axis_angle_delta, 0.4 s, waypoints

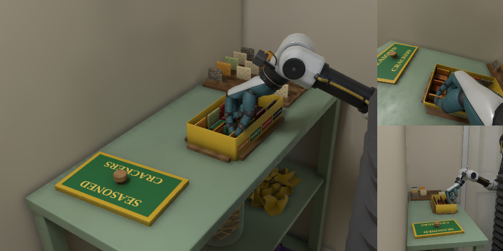R 418 -220 62, 9 41 -91, 92 -39 -9, 0, tips 16 38 124, 17 55 125, 6 45 63, -10 43 56, -22 42 51. Base. Camera 186 629 589, 33 -80 -50, -93 -35 -5

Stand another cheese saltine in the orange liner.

position: 0.1 0.0 0.1; gripper: 0.3; thumb: 0.0 -0.5 0.0; index: 0.0 0.5 0.0; middle: 0.0 -0.1 0.0; ring: 0.0 0.0 0.0; little: 0.1 -0.1 0.1
base: 0.0 0.0 0.0
